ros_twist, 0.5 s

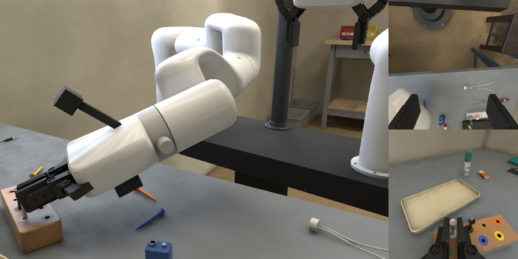R 721 41 66, 81 -47 -34, -49 -87 3, 10. L 350 259 244, 0 0 -100, -5 100 0, 89. Camera 905 435 273, -75 -59 -31, -62 79 0

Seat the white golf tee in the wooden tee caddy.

right_twist: {linear: {x: 0.001, y: -0.001, z: -0.013}, angular: {x: 0.00, y: 0.00, z: 0.00}}
right_gripper: {position: 0.025}
left_twist: {linear: {x: 0.000, y: 0.000, z: 0.000}, angular: {x: 0.00, y: 0.00, z: 0.00}}
left_gripper: {position: 0.089}
